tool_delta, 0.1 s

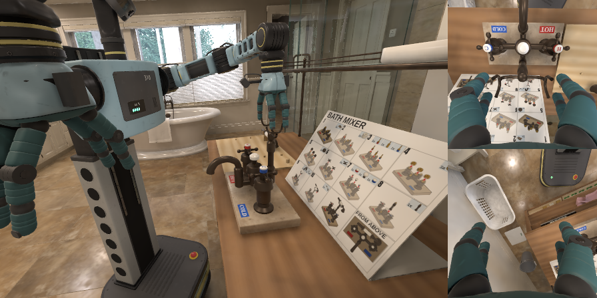R -187 112 212, 0 100 0, 29 0 96, 112, tips 19 -66 131, 19 66 131, -19 66 131, -19 -66 131. L 135 143 597, 1 100 -1, -12 1 99, 106, tips 18 61 131, 19 -61 131, -19 -61 131, -19 61 131. Base. Camera 416, -2 36 93, 100 7 0

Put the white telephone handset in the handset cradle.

R500500500 L499510483500500500499t500500500i500500500m500500500r500500500 B500500500
